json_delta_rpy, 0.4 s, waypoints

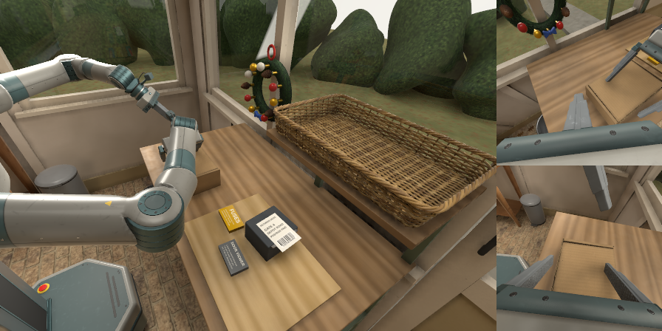R 645 20 100, 8 64 -76, 100 -6 5, 127. L 690 155 172, 59 -32 -74, -48 -88 0, 0. Base. Camera 427 -770 642, 46 64 -61, 83 -56 3

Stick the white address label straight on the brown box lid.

{"right": {"position": {"x": 0.5, "y": -76.6, "z": 50.2}, "rotation": {"roll": -2.1, "pitch": -10.1, "yaw": 1.2}, "grip": 0.87}, "left": {"position": {"x": 0.2, "y": -0.3, "z": 0.4}}, "base": {"forward": 0.1, "left": 0.1, "turn_left": 0.0}}
